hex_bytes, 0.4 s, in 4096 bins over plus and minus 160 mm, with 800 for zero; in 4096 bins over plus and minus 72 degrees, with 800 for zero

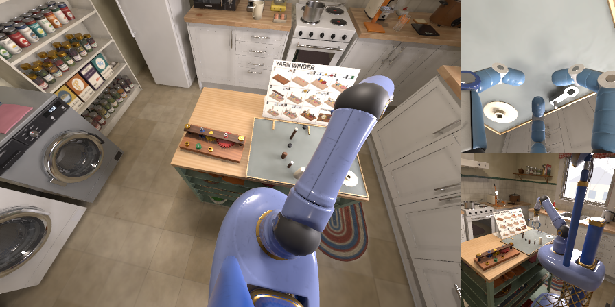R 532 633 448, -1 100 0, 97 1 24, 38, tips 0 -27 132, 23 14 133, -23 14 133. Base. Camera 712, 0 87 50, 100 0 0

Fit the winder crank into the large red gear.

6FDBC49008007FF68EBCB800800800800800800800800800800800800
